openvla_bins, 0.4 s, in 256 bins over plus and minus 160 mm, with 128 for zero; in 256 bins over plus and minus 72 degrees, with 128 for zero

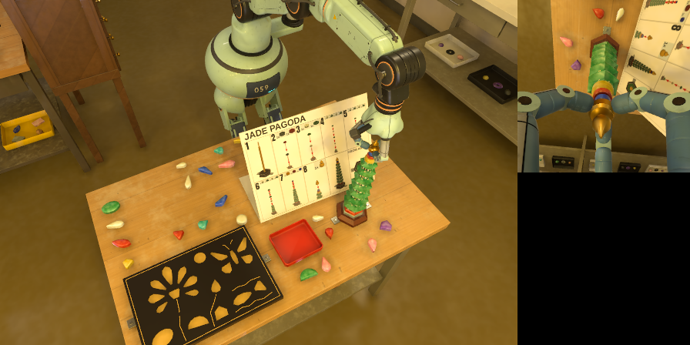R 290 -56 950, 2 61 79, -8 -79 61, 21, tips 0 -20 131, 15 9 131, -16 9 132. Base. Camera 1029, -2 -61 -79

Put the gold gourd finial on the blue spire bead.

128 128 128 129 160 169 10 128 130 127 126 126 126 130 127 125 128 128 128
